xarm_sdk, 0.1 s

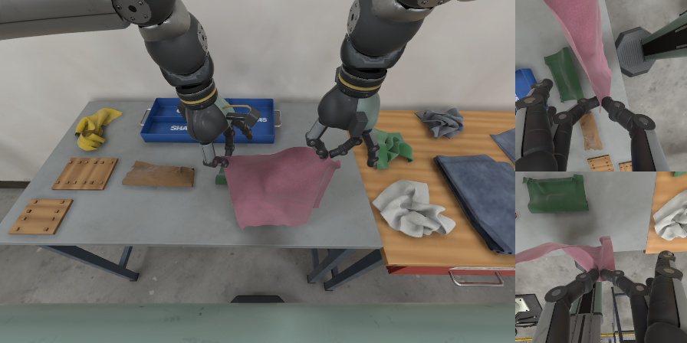R 412 -144 332, 0 0 -100, 0 -100 0, 0, tips 0 -11 143, 23 88 141, 0 5 144, -23 78 145. L 424 68 300, -3 -16 -99, -93 36 -3, 0, tips 0 9 144, 23 -77 146, 0 -7 146, -23 -78 145. Base. Head 0 54. Camera 128 0 665, 58 0 -81, 0 -100 0
right.set_servo_cartesian([412.2, -144.4, 331.6, 179.7, 0.0, -0.1])
right.set_gripper_position(0)
right.move_thumb(0.0, -11.3, 143.5)
right.move_index(23.0, 87.6, 141.0)
right.move_middle(0.0, 5.0, 143.7)
right.move_ring(-23.0, 78.0, 145.2)
left.set_servo_cartesian([424.0, 68.2, 299.5, -178.4, -9.1, -111.2])
left.set_gripper_position(0)
left.move_thumb(0.0, 9.3, 143.8)
left.move_index(23.0, -77.4, 145.5)
left.move_middle(0.0, -7.3, 145.8)
left.move_ring(-23.0, -77.7, 144.8)
base.move(0.0, 0.0, 0.0)
head.move(0.0, 54.4)

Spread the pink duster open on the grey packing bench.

right.set_servo_cartesian([412.5, -145.6, 324.9, 179.2, 0.1, 0.4])
right.move_thumb(0.0, 0.2, 138.3)
right.move_index(23.0, 89.2, 140.3)
right.move_middle(0.0, -10.6, 135.7)
right.move_ring(-23.0, 78.2, 145.2)
left.set_servo_cartesian([420.4, 76.7, 306.7, -179.2, -5.1, -118.6])
left.move_thumb(0.0, -2.5, 138.5)
left.move_index(23.0, -77.8, 145.0)
left.move_middle(0.0, 13.6, 134.8)
left.move_ring(-23.0, -78.1, 144.9)
base.move(-0.1, 0.1, 0.0)
head.move(-0.2, 54.4)
